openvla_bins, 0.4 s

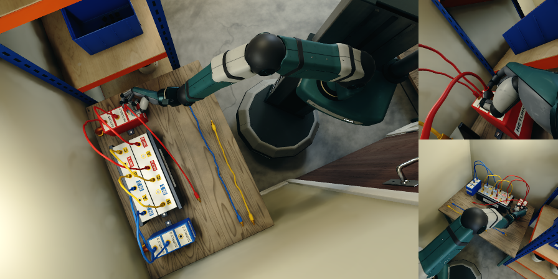R -309 -105 910, -74 67 9, -67 -74 7, 2, tips 18 35 106, 18 57 108, 7 46 61. Base. Camera 1032, -1 -12 -99

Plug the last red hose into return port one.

128 129 136 143 132 125 0 128 128 128 128 128 128 128 128 128 128 128 128
